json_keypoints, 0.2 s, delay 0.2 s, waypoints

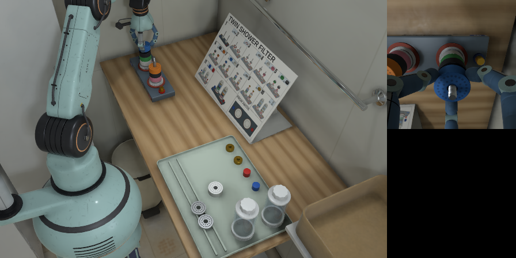R 487 -337 988, 0 0 -100, 92 -40 0, 42, tips 0 -28 146, 25 15 146, -26 15 146. Base. Camera -811 -107 1950, 63 -22 -75, -32 -95 1
{"arm": {"points": [486.7, -337.1, 1107.8, 458.4, -324.5, 987.8, 515.4, -349.1, 987.9], "thumb": [0.0, -27.6, 145.8], "index": [25.4, 14.7, 146.0], "middle": [-26.2, 15.1, 145.9]}, "base": [0.0, 0.0, 0.000]}

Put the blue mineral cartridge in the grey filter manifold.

{"arm": {"points": [486.7, -337.4, 1101.8, 465.1, -327.6, 981.8, 508.8, -346.1, 981.9], "thumb": [0.0, -24.5, 144.8], "index": [21.4, 12.7, 145.0], "middle": [-22.2, 13.1, 144.9]}, "base": [0.5, 0.0, 0.000]}
